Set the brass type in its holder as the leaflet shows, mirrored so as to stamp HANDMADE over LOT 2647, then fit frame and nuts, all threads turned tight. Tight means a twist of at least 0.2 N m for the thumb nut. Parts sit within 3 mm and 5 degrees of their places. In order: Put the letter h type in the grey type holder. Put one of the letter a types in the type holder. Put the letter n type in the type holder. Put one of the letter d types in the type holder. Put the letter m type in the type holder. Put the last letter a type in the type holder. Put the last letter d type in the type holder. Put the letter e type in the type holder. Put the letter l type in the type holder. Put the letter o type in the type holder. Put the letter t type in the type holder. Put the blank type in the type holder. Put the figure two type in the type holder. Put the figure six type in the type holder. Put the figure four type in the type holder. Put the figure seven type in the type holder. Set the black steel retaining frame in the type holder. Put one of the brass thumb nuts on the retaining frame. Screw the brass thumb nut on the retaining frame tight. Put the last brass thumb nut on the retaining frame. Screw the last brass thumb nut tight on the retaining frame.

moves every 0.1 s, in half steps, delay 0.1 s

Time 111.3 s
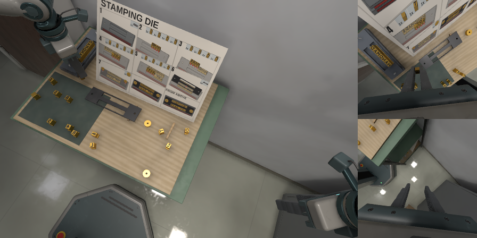C569 R585631241500600500598500518050e588574156 L425655350506600493563491423015e342574328

L457502657499452499500e523510508
L506504664499452499500e579512524
L542508663500454497500e621514534
L559512654501456499500
L558516625503462497500
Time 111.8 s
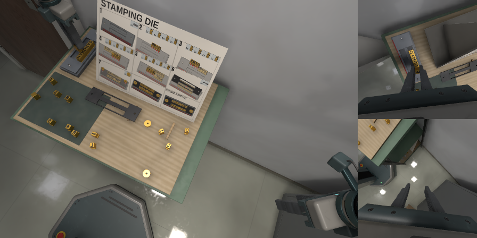C569 R585631241500600500598500518050e588575156 L423657379509599492583488445015e348576330

L546518592504472498500
L529514554504482498500
hold
L507502510
hold
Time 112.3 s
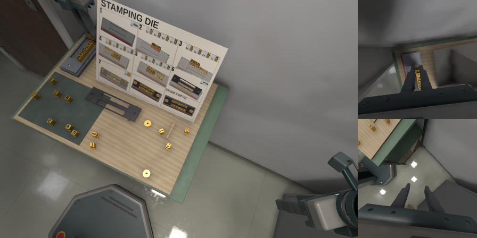C569 R585631241500600500598500518050e588575156 L430660394511599495590488459015e367580333

hold
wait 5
L500498497
hold
hold
hold
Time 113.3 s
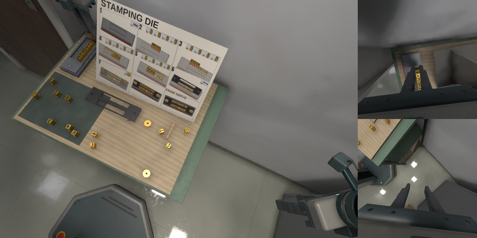C569 R585631241500600500598500518050e588575156 L430660394511599495590488459015e367581333

L497508497
L497518497
L497526497
L498528496
L497522494
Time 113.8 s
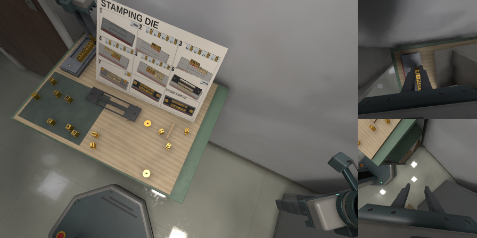C569 R585631241500600500598500518050e588575156 L430663394511599495590488459015e368582333

L497516492
L496508493
L497506494
L494502497
L494502500
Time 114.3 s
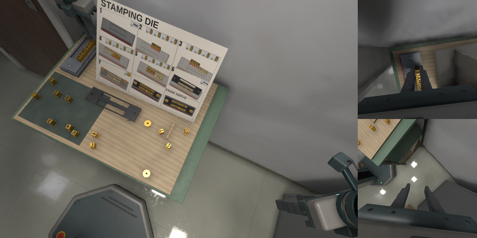C569 R585631241500600500598500518050e588575156 L430666393511599495590488459015e367584333

hold
L494500500
L497502497503500506500
L498504496505500513500
L501506496508500518500
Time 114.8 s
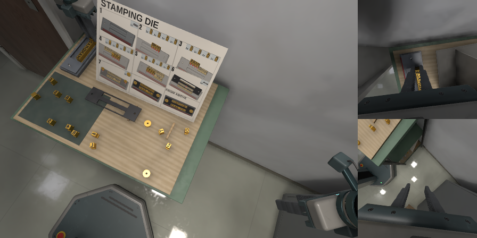C569 R585631241500600500598500518050e588575156 L430667394509600496591490459015e367584333

L501506496508500518500
L501506496506500514500
L500504497
hold
hold
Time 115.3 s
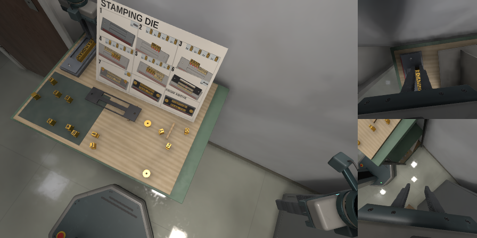C569 R586631241500600500598500518050e588575156 L430668393500600500591500459015e371583333

hold
L498500496500500500510
L498500496500500500506
L499498499
hold
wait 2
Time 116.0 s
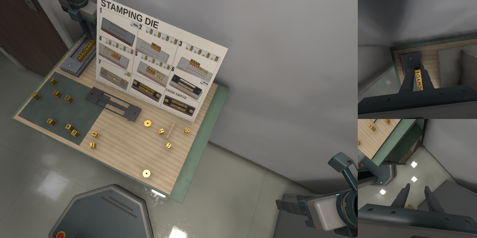C569 R585631241500600500598500518050e588575156 L430668393500600500591500459021e371583333

L497494497
L497480497e506486500
L496466496500500500505
L488460481
L476464458
L455468425
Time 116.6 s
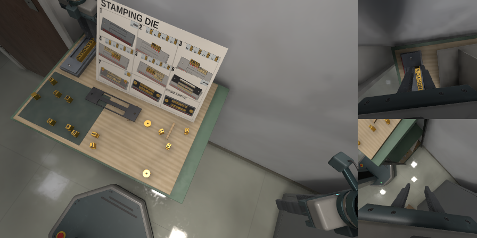C569 R586631241500600500598500518050e588574156 L430664392500600500591500458026e368579333

L437474395e381474481
L425480369e365472472
L423484354499502499500e367476466
L438492341499508499500
L458496334497518500500
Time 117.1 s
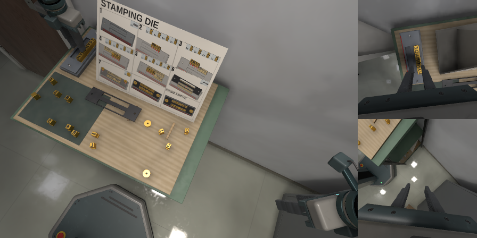C569 R585631241500600500598500518050e588574156 L419660373500600501591501458026e347574329

L491498330497534500500
L518498331497548500500e480498492
L542498332497560500500e514494505
L555498333497566500500e539490514
L561500335497568500500
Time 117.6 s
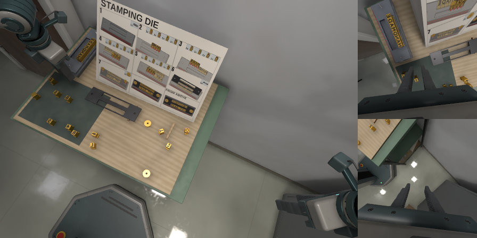C569 R585631241500600500598500518050e588574156 L419659338500600501576501435026e337573326

L564500335497570500500
L565502336497570500500
L565506337497570500500
L563514339497568500500e631510527
L559524349497564500500e638516522
